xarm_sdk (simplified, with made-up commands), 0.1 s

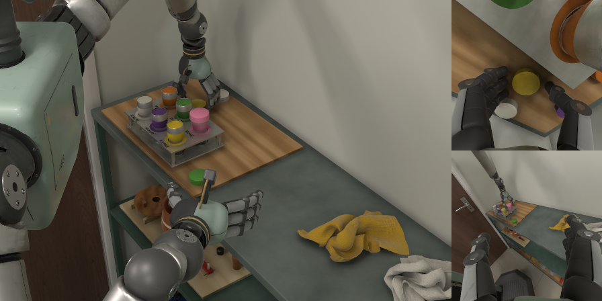R 386 -43 318, 15 94 -31, 97 -19 -13, 126, tips 0 -75 145, 23 74 147, 0 74 147, -23 74 147. L 276 732 34, 0 0 -100, -94 33 0, 62, tips 0 40 145, 23 -39 147, 0 -39 147, -23 -39 146. Base. Camera 481 -1030 1122, -6 81 -58, 100 6 -2
right.set_servo_cartesian([385.9, -42.7, 317.6, -157.3, -70.7, 57.2])
right.set_gripper_position(850)
right.move_thumb(0.0, -75.3, 145.1)
right.move_index(23.0, 73.6, 146.7)
right.move_middle(0.0, 73.6, 146.7)
right.move_ring(-23.0, 73.6, 146.7)
left.set_servo_cartesian([275.7, 732.0, 34.1, -179.8, -0.2, -109.2])
left.set_gripper_position(417)
left.move_thumb(0.0, 40.3, 144.8)
left.move_index(23.0, -39.1, 146.8)
left.move_middle(0.0, -39.3, 146.6)
left.move_ring(-23.0, -39.0, 146.4)
base.move(0.0, 0.0, 0.0)

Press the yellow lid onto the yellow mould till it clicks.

right.set_servo_cartesian([385.9, -42.9, 317.6, -157.2, -70.8, 57.2])
left.set_servo_cartesian([276.2, 731.7, 28.7, -179.7, 0.0, -109.3])
left.set_gripper_position(388)
left.move_thumb(0.0, 39.3, 144.8)
left.move_index(23.0, -38.1, 146.9)
left.move_middle(0.0, -38.3, 146.6)
left.move_ring(-23.0, -38.0, 146.4)
base.move(0.1, -0.1, 0.0)
